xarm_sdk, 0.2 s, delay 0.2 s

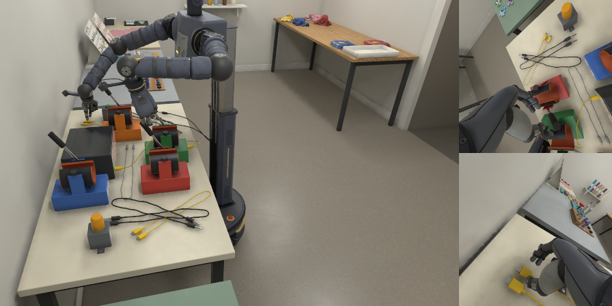R 556 -373 839, 9 -3 -99, -32 -95 0, 28, tips 15 25 124, 24 69 126, 6 68 125, -10 40 66, -22 39 59. L 441 372 1132, -23 -63 -74, 14 -78 62, 27, tips 15 -26 124, 24 -68 126, 6 -68 125, -10 -40 66, -22 -39 60. Base. Camera 762 1565 1711, -44 -73 -52, -87 49 4
right.set_servo_cartesian([556.2, -372.7, 839.3, 179.9, -5.7, -18.9])
right.set_gripper_position(251)
right.move_thumb(14.9, 25.1, 124.3)
right.move_index(23.8, 68.5, 125.6)
right.move_middle(6.4, 68.4, 125.1)
right.move_ring(-10.1, 40.3, 65.8)
right.move_little(-21.6, 39.2, 59.3)
left.set_servo_cartesian([441.0, 371.8, 1132.3, 140.3, 15.5, -2.6])
left.set_gripper_position(241)
left.move_thumb(14.8, -25.7, 124.4)
left.move_index(23.5, -67.7, 125.6)
left.move_middle(6.1, -68.1, 125.1)
left.move_ring(-9.8, -40.4, 65.8)
left.move_little(-21.6, -39.4, 59.8)
base.move(0.0, 0.0, 0.0)

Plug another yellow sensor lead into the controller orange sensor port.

right.set_servo_cartesian([555.9, -378.2, 818.9, 179.9, -5.9, -18.9])
right.set_gripper_position(249)
right.move_thumb(14.9, 25.3, 124.0)
right.move_middle(6.1, 68.8, 125.2)
right.move_ring(-10.1, 40.3, 65.4)
right.move_little(-21.3, 39.2, 59.3)
left.set_servo_cartesian([440.6, 371.8, 1132.6, 140.3, 15.4, -2.6])
left.set_gripper_position(243)
left.move_thumb(14.8, -25.5, 124.5)
left.move_index(23.4, -68.5, 125.9)
left.move_middle(6.0, -68.7, 125.7)
left.move_ring(-9.7, -40.5, 65.7)
left.move_little(-21.4, -39.4, 60.2)
